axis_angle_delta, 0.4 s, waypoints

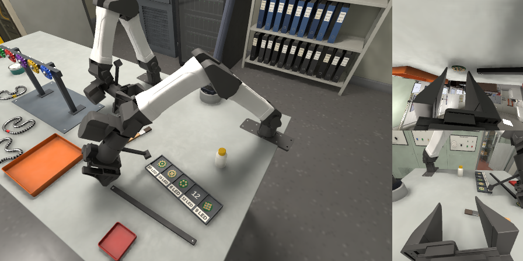R 283 -128 107, -3 98 -21, 97 9 25, 75. L 559 -12 13, 56 -34 -76, 52 85 0, 44. Camera 686 440 594, -56 -43 -71, -61 80 0

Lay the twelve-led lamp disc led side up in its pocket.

right position: 0.0 0.0 0.0
left position: 0.1 0.1 0.2; rotation: 0.22 -0.96 0.19 0.5; gripper: 2.8
